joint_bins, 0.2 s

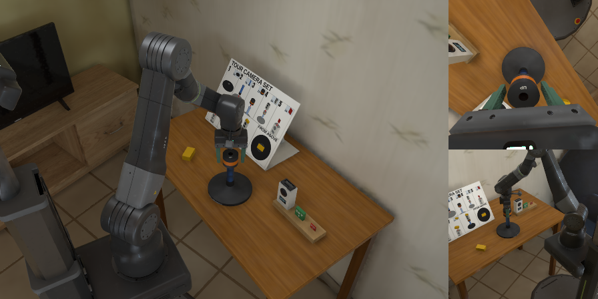R joints -34 38 95 0 47 152, 477 198 160, 0 0 -100, -88 47 0, 74. Torso joints 440. Base. Camera -45 -709 1165, 35 65 -68, 88 -48 0

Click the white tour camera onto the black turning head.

128 120 125 128 139 131 171 128 128 128 128
